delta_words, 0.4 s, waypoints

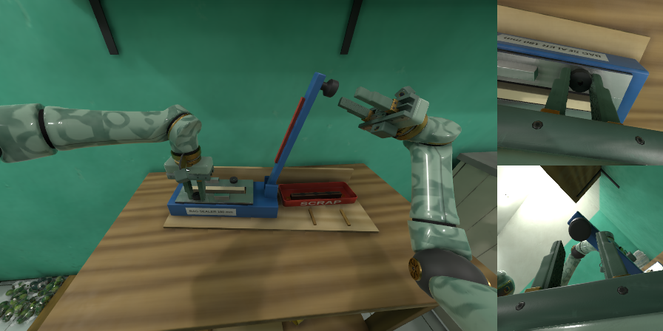R 225 82 378, -92 -37 11, -12 55 82, 40. L -152 344 354, 0 100 -1, -100 0 6, 25. Base. Head 1 34. Camera 434, 0 56 83, 100 0 0

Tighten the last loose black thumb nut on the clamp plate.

R right 0 L right 1 ccw 10 open 15 B500500500
